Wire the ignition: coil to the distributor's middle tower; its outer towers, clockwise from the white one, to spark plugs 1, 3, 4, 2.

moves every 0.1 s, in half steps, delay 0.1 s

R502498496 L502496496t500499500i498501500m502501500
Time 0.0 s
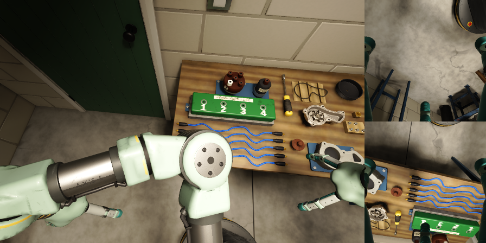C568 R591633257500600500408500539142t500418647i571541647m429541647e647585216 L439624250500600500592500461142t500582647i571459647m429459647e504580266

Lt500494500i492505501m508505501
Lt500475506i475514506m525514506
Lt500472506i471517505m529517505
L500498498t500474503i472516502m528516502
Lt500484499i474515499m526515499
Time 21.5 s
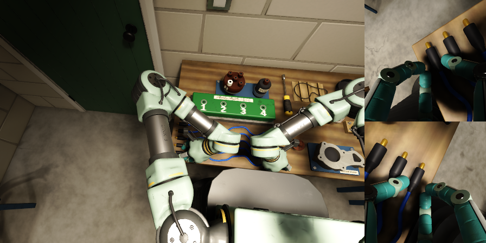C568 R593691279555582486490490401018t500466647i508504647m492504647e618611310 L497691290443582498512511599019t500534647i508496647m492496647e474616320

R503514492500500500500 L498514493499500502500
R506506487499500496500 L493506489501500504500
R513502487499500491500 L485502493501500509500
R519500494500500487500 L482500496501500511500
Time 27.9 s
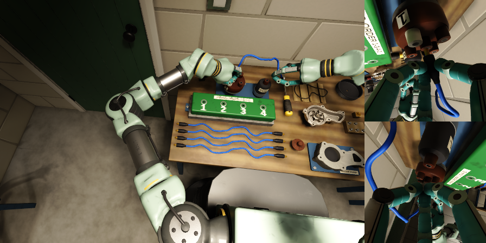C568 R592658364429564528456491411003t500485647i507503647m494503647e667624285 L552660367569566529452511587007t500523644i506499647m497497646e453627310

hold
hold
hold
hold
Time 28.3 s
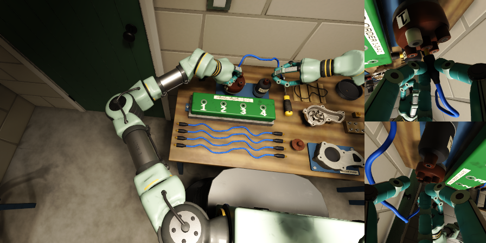C568 R592658364429564528456491411018t500466647i507504647m492504647e667624285 L552660367569566529452511587007t500523644i506499647m497497646e453627310

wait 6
R497496497
R497496495
hold
hold
hold
R522496497503500492500
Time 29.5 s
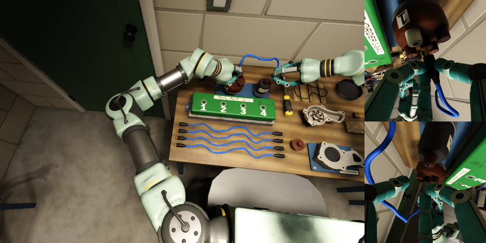C568 R592658364429564528456491411018t500466647i507504647m492504647e667624284 L552660367569566529452511587007t500523644i506499647m497497646e453627310

R547494497503502484500
R582492496505504472500
R601494496508504465500
R609506503507504460500
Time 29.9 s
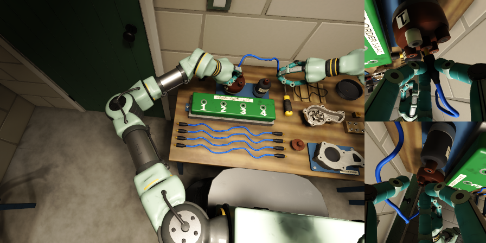C568 R602658364436571531454498411018t500466647i507504647m492504647e671618281 L552660367569566529452511587007t500523644i506499647m497497646e453627310

R606520513508504458500
R595542524508504458500
R580560533507506460500
R545572536505504472500
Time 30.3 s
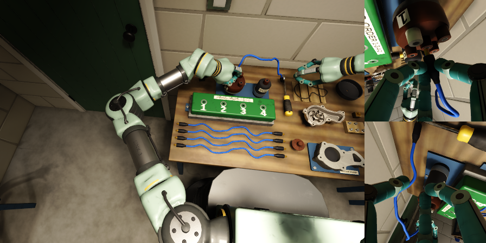C568 R621663367456583536454513412018t500466647i507504647m492504647e673614280 L552660367569566529452511587007t500523644i506499647m497497646e453627310

R514574534504502482500
R491564527
R485546518
R489524509
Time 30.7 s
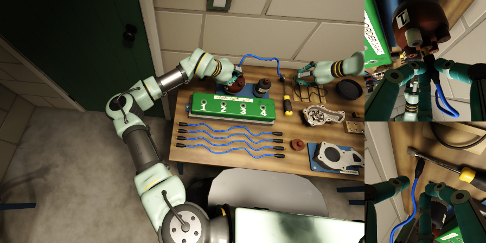C568 R624676373466586537454519413018t500466647i507504647m492504647e668619285 L552660367569566529452511587007t500523644i506499647m497497646e453627310

hold
R496500499
hold
hold
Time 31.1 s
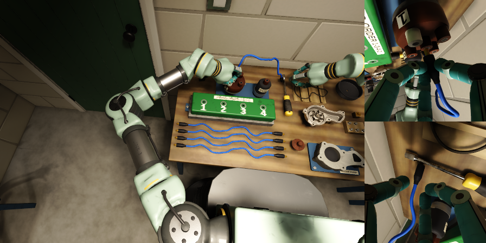C568 R623678374466586538454520413018t500466647i507504647m492504647e667620285 L552659367569566529453511587007t500523644i506499647m497497646e453627310

R494504500501502496500
R489510502501502492500
R481520506501502490500
R480526510500502487500
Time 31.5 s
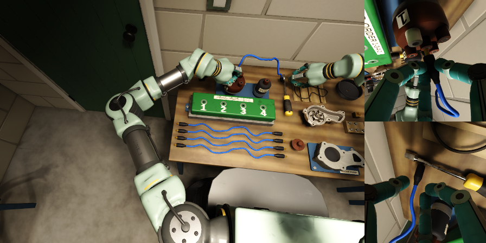C568 R622680374469587538454521414018t500466647i507504647m492504647e665620287 L552660367569566529452511587007t500523644i506499647m497497646e453627310

R479534512501502490500
R481536513500502494500
R485534512
R490530511501500498500
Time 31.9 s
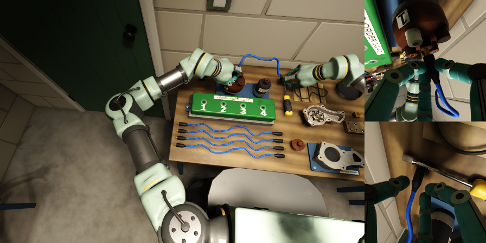C568 R619686377473588538454523414018t500466647i507504647m492504647e661623290 L552660367569566529452511587007t500523644i506499647m497497646e453627310

R491524508
R494516506
hold
hold
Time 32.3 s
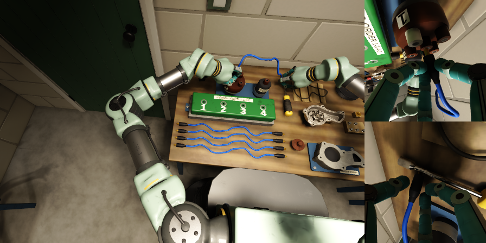C568 R618691379474589538454524414018t500466647i507504647m492504647e658625291 L552660367569566529452511587007t500523644i506499647m497497646e453627310

hold
hold
Rt500505500i496498500m504498500
hold
Rt500505500
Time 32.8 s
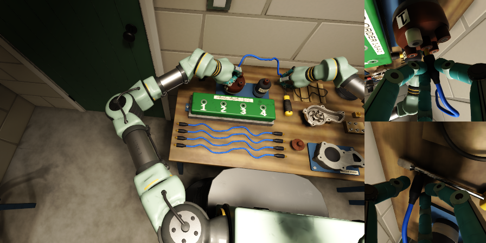C568 R617691379474589538455524414014t500470647i507503648m493504648e658625291 L552660367569566529452511587007t500523644i506499647m497497646e453627310

Rt500505500
Rt500505500
Rt500508497i487494492m513493492
Rt500524488i468483472m532482472
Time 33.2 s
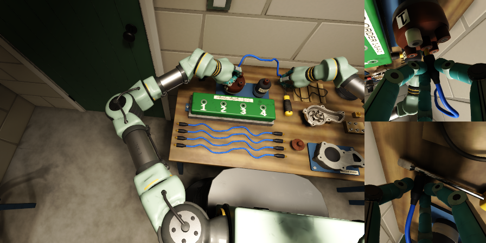C568 R617691379474589539455524414010t500474647i506502648m494504648e658625291 L552660367569566529452511587007t500523644i506499647m497497646e453627310

Rt500537476i457477448m543475448
Rt500539473i457477442m544475441
Rt500534479i459478453m541477452
Rt500528485i463481463m537479462
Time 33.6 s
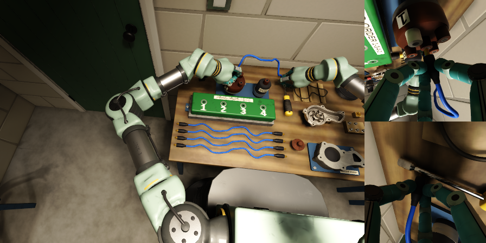C568 R617691379474589538454524414006t500477645i504501646m495503647e658625291 L552660367569566529452511587007t500523644i506499647m497497646e453627310

Ri463480462
hold
Rm537478461
hold
hold
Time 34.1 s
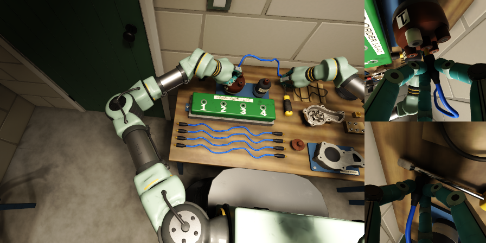C568 R617691379474589538454524414006t500476645i504501646m495503647e658625291 L552660367569566529452511587007t500523644i506499647m497497646e453627310

R489482494
R480464491499500502500
R474438483497500509500
R473420474496500518500
R475408468494500525500 Lm535521462
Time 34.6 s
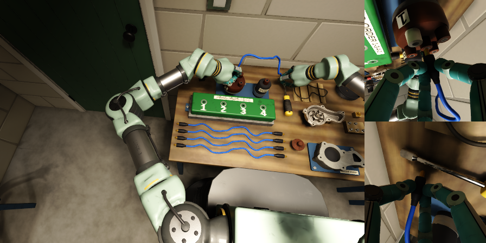C568 R614684378471588538454522414006t500476645i504501646m495503647e660621291 L552660367569566529453511587007t500523644i506499647m497497646e453627310

R478408465492500529500
R478408465491500533500
R474412464492500535500 L503498499
R465418461492498537500
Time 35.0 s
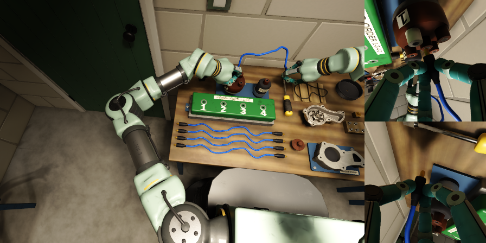C568 R610668372456583534451509414006t500476645i504501646m495503647e665618287 L552659367569566529452511587007t500523644i506499647m497497646e453627310

R455426457492498537500 L504498499
R443440455489498539500 L508498501
R436458459490500537500 L510498501
R435490474492500529500 L514498503
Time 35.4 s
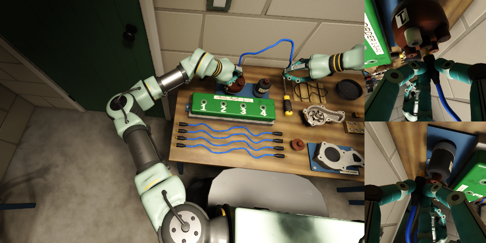C568 R601656365438572530451493413006t500476645i504501646m495503647e668619284 L553660367569566529453511587007t500523644i506499647m497497646e454627310

R442518491496500518500 L514500503
R453530503 L512500502
R466528506 L508500501
R482516502
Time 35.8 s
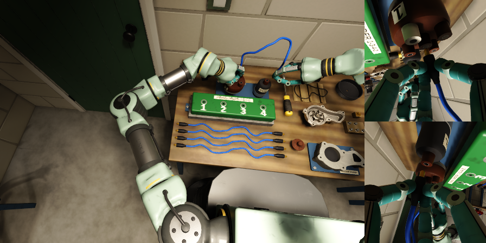C568 R591658364430566528452486413006t500476645i504501646m495503647e665624286 L555660368569566529453511587007t500523644i506499647m497497646e456628311

hold
L501496496
hold
hold
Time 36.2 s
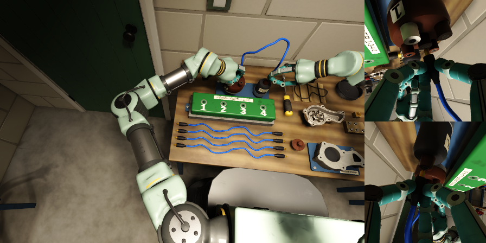C568 R589660364430566528452486413006t500476645i504501646m495503647e665625286 L555660368569566529453511587007t500523644i506499647m497497646e457628311

R499502497 L497498497505500497500
R497504495498500499500 L493500496508502494500
R496508494 L493504496
R497508495 L497506497
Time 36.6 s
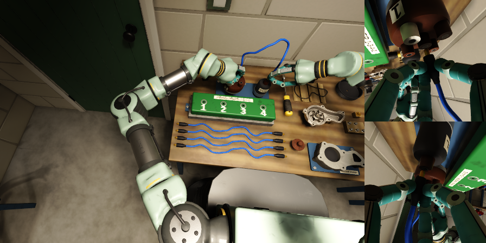C568 R589661364431566528452486414006t500476645i504501646m495503647e664625286 L555660368570564531453509588007t500523644i506499647m497497646e455629310

R499510497 L501510496
R501510498 L501512496
R499514497t500530483i462480459m539478458 L501514496
R499516497t500533479i459478451m542476450 L499516497
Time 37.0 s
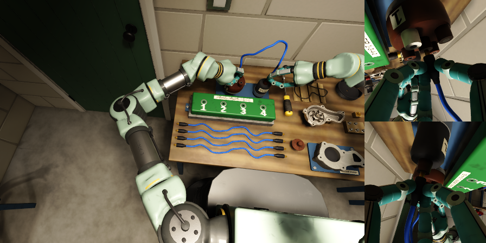C568 R589662364431566528452486414006t500476645i504501646m495503647e664626286 L555662368571563531454509588007t500523644i506499647m497497646e455631310

R499516497t500537475i457477444m544475443 Lt500469482i459521454m538523456
Rt500538474i457476441m544475440 Lt500465478i457523447m541524448
Lt500462474i455524439m543525441
Ri457476441
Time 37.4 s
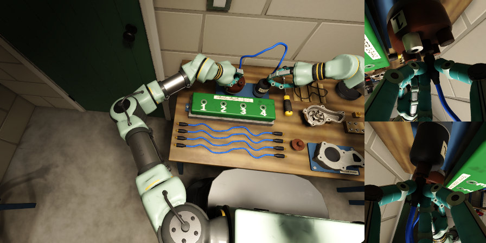C568 R589663364430566528452486414005t500477644i504501646m495503647e664627286 L555663368571563532454508588006t500523644i506499647m497497646e455631309

Lt500463475m542526441
hold
R498510499 L501508498
R498516499 L501514498
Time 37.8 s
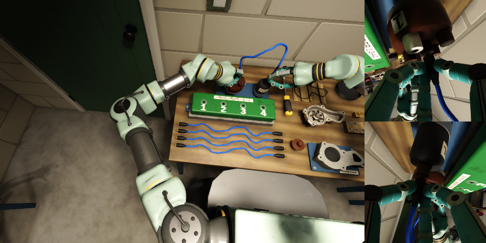C568 R589663364430566528452486414005t500478644i504501646m495503647e664627286 L555663368571563531454508588006t500522644i506498647m497497646e455631309

R498522499 L501522498
R499530497 L501528498
R499534497 L500532500
R499540497m545474439 L500534500
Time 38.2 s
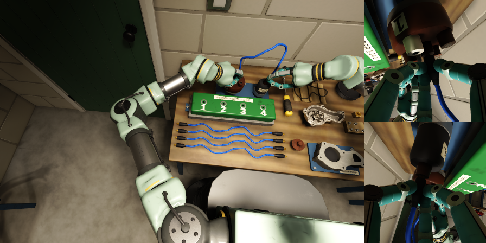C568 R589664364430566529452487413005t500479643i502502646m494504647e664628286 L555664368571562532454508588006t500522644i506498647m497497646e455633309

R496544499 L501538498i456524440
L501538498
Rt500535476i459475442 L501536498
R497524497 L501526498
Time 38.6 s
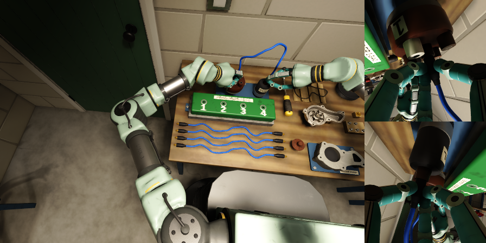C568 R589665364430565530452488413005t500479643i501502646m493504647e663629286 L555665368572561533454507588006t500522644i505498647m496497646e455633309

R497514497 L501514498
R497506497 L501508498
R497500497494500498500 L501502498
L501502498
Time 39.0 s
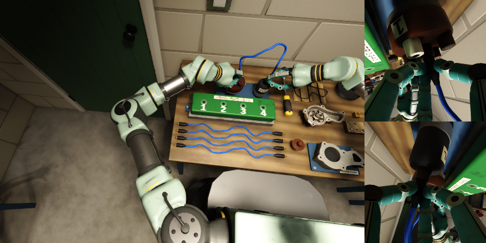C568 R589665364431566528452487413005t500479643i502502646m493504647e664628286 L555665368571562532454508588006t500522644i505498647m496497646e455632309

hold
hold
R497496495 L501498496
R497494495 L501494498
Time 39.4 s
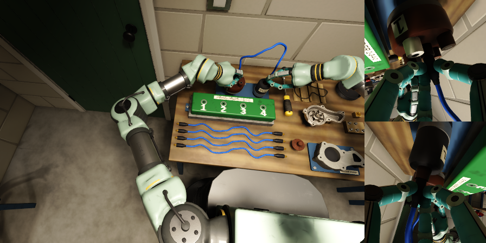C568 R589665364431567528452486414005t500479643i502502646m493504647e664628286 L555664368571563531454509588006t500522644i505498647m497497646e455632309

R497490497 L499492497
L499490497
R497490495
Ri458475441 L499490496
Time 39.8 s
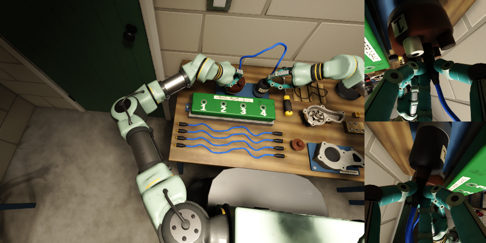C568 R589665364431567527452485414005t500479643i502502646m494504647e664627286 L555664368571564531453509588006t500522644i506498647m497497646e455632309

R499490496
hold
hold
Rt500520489i467480463m538478461
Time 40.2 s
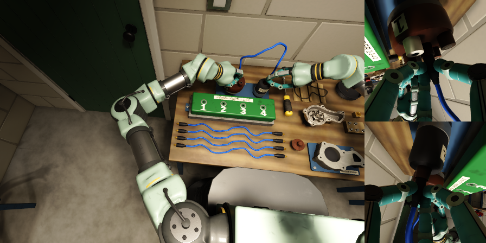C568 R589665364431567527452485414005t500479643i502502646m494504647e664627286 L555664368571564531453509588006t500522644i506498647m497497646e455632309

Rt500485500i499499497m505497496
Rt500479499i504502500m499501499 Lt500463475
R501492498t500478498
Rt500492501 Li455524439
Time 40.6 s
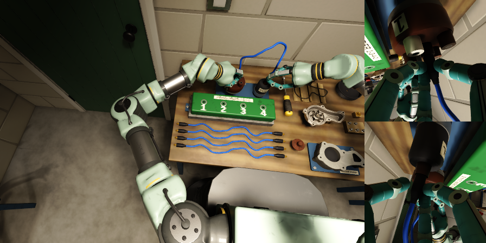C568 R589663364431567528452486414021t500459642i507502646m493504647e664627286 L555664368571564531453509588006t500522644i506499647m498497646e455632309

Rt500505503
Rt500510504 L499492497
R499500496m501499500
hold
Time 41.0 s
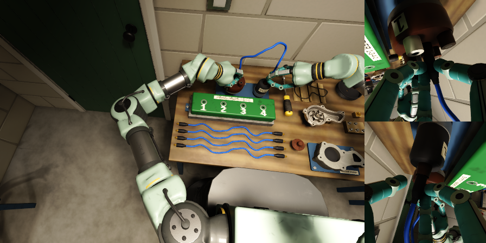C568 R589664364431567527452485414018t500465646i507503646m492505647e664627286 L555664368571564531454509588006t500522644i506498647m498497646e455632309

hold
hold
Lt500479488i463519462m533521464
Lt500514500i496500497m501502498
Lt500521499i501497499m496499500
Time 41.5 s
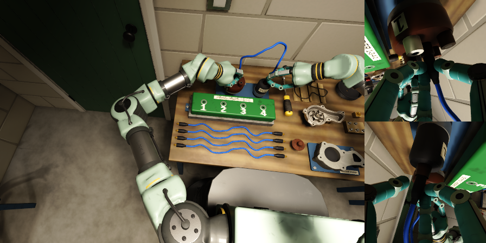C568 R589664364431567527452485414018t500466646i507504646m492504647e664627286 L555664368571563531454509588008t500526644i507500647m497498646e455632310

Lt500523498
L497502497500500500500t500508501
Lt500495502i499499500
Lt500489503
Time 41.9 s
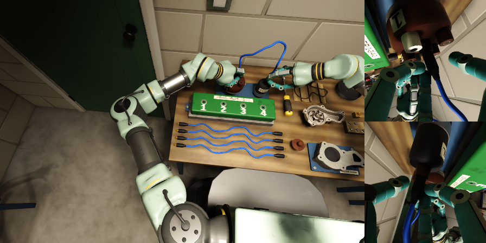C568 R589664364431567527452485414018t500466646i507504646m492504647e664627286 L555663368571563531454509588023t500542644i508496647m493496646e455631309

Lt500492502
hold
Lt500499501
hold
hold
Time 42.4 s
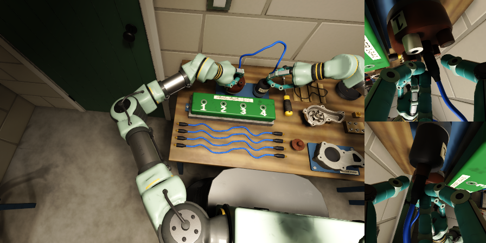C568 R589664364431567527452485414018t500466646i507504646m492504647e664627286 L555663368571563531454509588018t500534647i508496647m493496647e455632309

hold
R516480491 L483482488
R534464482 L463464477499500502500
R553446461498498493500 L437448462499502508500
R557440439496494486500 L423444447497506516500
R547452417493490477500 L421458435495512526500
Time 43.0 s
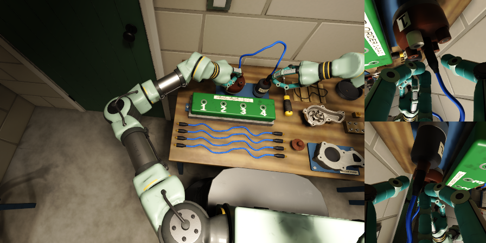C568 R595658360432568527452486413018t500466646i507504646m492504647e670621281 L548658364570565530454508588018t500534647i508496647m493496646e447626306

R531472403491488470500 L428476431493514533500
R514492397489486463500 L440494435491516539500
R504502400488486460500 L447502440490518543500
R498508400488486460500 L452508442490518543500
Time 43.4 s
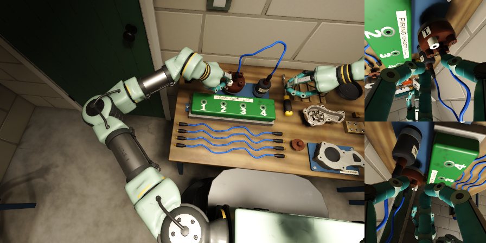C568 R601654343445581518456490411018t500466646i507504646m492504647e676612276 L535654353557579523460503592018t500534647i508496647m493496646e441616304

R495512401488486460500e497452508 L455510440490518543500
R495512401488486460500 L457512441490516543500e509448511
R494512405488486460500 L457512441492516544500
R494512411488486460500 L457510441492516544500
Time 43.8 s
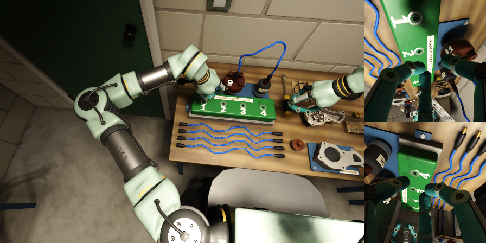C568 R600657326465593508461494408018t500466646i507504646m492504647e676604277 L526657343536592513470499595018t500534647i508496647m493496646e441607305

R496512418488486460500 L459512442490518543500
R496514425488486460500 L459512442490518541500
R496514431488486460500 L459514442490516541500
R496516437488486460500 L459514442492516542500
